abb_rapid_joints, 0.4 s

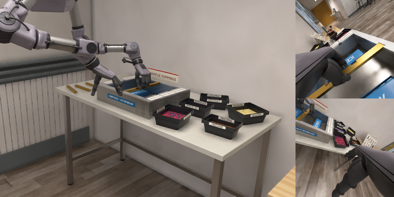R joints -38 54 127 -153 42 -157, 270 -281 1014, 0 0 -100, 97 25 0, 96, tips 15 -12 123, 26 105 124, 5 106 125, -16 106 122, -40 102 103. L joints 4 4 88 37 -72 -56, 447 197 907, -4 -5 -100, -61 79 -2, 16, tips 16 -31 124, 22 -62 125, 5 -61 126, -12 -60 122, -30 -57 109. Torso joints 670. Base. Camera 356 -1599 1427, 7 95 -31, 100 -6 4
T_ROB_R: MoveAbsJ [-38.3,53.9,126.7,-153.3,42.3,-157.3], vmax, fine, tool0;
T_ROB_R: g_MoveTo 96.0;
T_ROB_R: Set_thumb [15.0,-12.1,123.1];
T_ROB_R: Set_index [25.9,105.4,124.4];
T_ROB_R: Set_middle [5.0,106.3,125.3];
T_ROB_R: Set_ring [-16.1,106.2,121.7];
T_ROB_R: Set_little [-39.7,102.0,103.2];
T_ROB_L: MoveAbsJ [3.8,3.6,88.4,36.6,-72.4,-56.2], vmax, fine, tool0;
T_ROB_L: g_MoveTo 16.3;
T_ROB_L: Set_thumb [15.6,-30.5,124.3];
T_ROB_L: Set_index [21.8,-62.3,125.4];
T_ROB_L: Set_middle [5.0,-61.2,125.6];
T_ROB_L: Set_ring [-11.9,-59.7,121.7];
T_ROB_L: Set_little [-30.1,-56.6,109.1];
Set_torso [669.9];
Set_base [0.0,0.0,0.0];

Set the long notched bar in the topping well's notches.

T_ROB_R: Set_thumb [15.0,-12.0,123.1];
T_ROB_R: Set_ring [-16.1,106.2,121.8];
T_ROB_L: MoveAbsJ [3.8,3.6,88.1,36.5,-72.3,-56.3], vmax, fine, tool0;
T_ROB_L: g_MoveTo 28.1;
T_ROB_L: Set_thumb [15.7,-23.7,124.2];
T_ROB_L: Set_index [23.0,-69.9,125.6];
T_ROB_L: Set_middle [5.0,-68.6,125.7];
T_ROB_L: Set_ring [-13.0,-68.9,121.8];
T_ROB_L: Set_little [-31.4,-65.2,109.1];
